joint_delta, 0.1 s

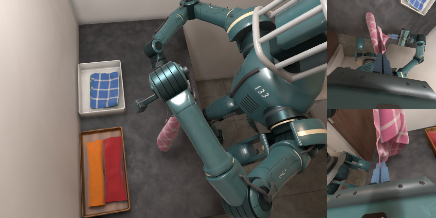R joints 50 53 -58 113 122 -64 -59, 350 -64 173, -27 84 -46, 96 26 -10, 2. L joints 120 27 -81 81 -44 106 73, 389 70 447, -23 -28 -93, 10 -96 26, 2. Torso joints 325. Camera 511 372 1063, -12 -40 -91, -99 15 6

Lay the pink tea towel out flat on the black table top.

R512523505518504483524498 L508514491524509493553498
